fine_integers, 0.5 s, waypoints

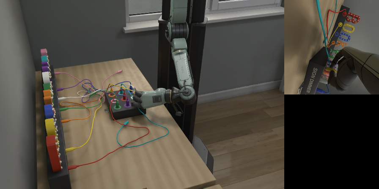R 312 -150 78, -55 -79 -28, 80 -59 10, 0, tips 19 42 129, 26 67 131, 8 54 76, -14 52 67. Base. Camera 1432 187 840, -82 -22 -53, -26 97 -1
31215,-14954,7849,19245,8772,-13651,0,1872,4216,12853,2604,6671,13121,833,5388,7567,-1369,5190,6678,0,0,0

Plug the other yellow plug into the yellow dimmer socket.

31083,-14991,7520,19234,8814,-13688,67,2372,6116,11853,2804,4771,11921,830,5385,7577,-1370,5193,6670,-6,0,6
